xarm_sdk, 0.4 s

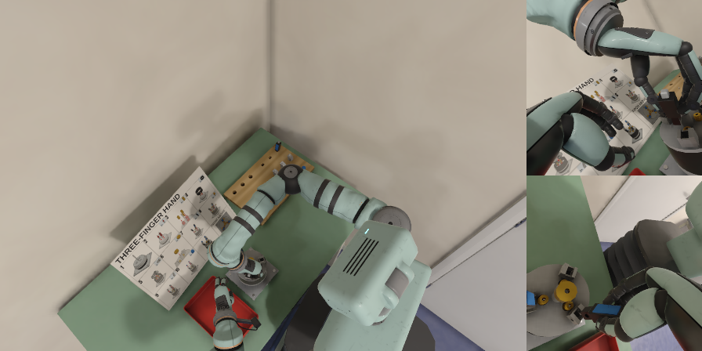R 360 13 971, 16 12 -98, -90 -39 -20, 13, tips 13 27 104, 20 53 105, 5 52 105. L 390 87 978, 23 -46 -86, -79 42 -44, 24, tips 13 -21 104, 18 -58 105, 4 -58 105. Base. Camera 130 259 2086, 30 -44 -85, -84 -54 -1
right.set_servo_cartesian([360.4, 13.4, 971.2, -168.4, 2.8, -66.0])
right.set_gripper_position(138)
right.move_thumb(13.3, 26.6, 104.4)
right.move_index(19.8, 52.8, 105.3)
right.move_middle(5.2, 51.7, 105.4)
left.set_servo_cartesian([389.8, 86.7, 977.8, -153.0, -15.7, -125.9])
left.set_gripper_position(256)
left.move_thumb(12.7, -20.8, 104.4)
left.move_index(17.8, -57.7, 105.5)
left.move_middle(3.5, -57.6, 105.1)
base.move(0.0, 0.0, 0.0)

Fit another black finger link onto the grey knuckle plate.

right.set_servo_cartesian([360.5, 12.8, 966.2, -168.3, 2.8, -66.1])
right.set_gripper_position(0)
right.move_thumb(14.4, 40.6, 100.2)
right.move_index(18.8, 45.9, 103.2)
right.move_middle(4.8, 44.1, 102.4)
left.set_servo_cartesian([389.8, 86.5, 977.9, -153.0, -15.6, -125.9])
left.set_gripper_position(254)
left.move_thumb(13.1, -20.7, 104.1)
left.move_index(17.7, -57.5, 106.2)
left.move_middle(3.5, -57.8, 105.2)
base.move(0.1, -0.1, 0.0)
